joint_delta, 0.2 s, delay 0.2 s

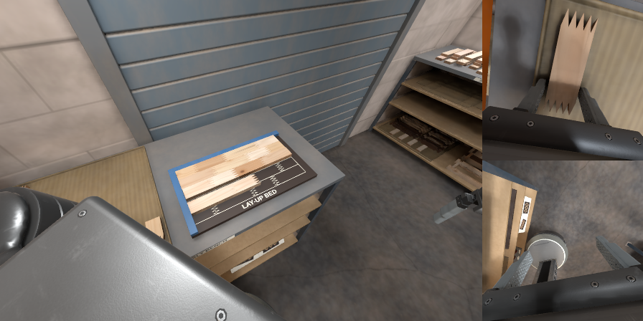R joints 119 42 -121 108 -73 17 152, 505 -330 231, 0 0 -100, 0 -100 0, 110. L joints 106 114 -132 42 -52 17 -97, -2 899 24, 14 20 -97, 83 -56 0, 58. Torso joints 802. Base. Head 29 49. Camera 118 37 645, 58 32 -75, 48 -88 0

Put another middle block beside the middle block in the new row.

L498500502502499499501475 B500500500
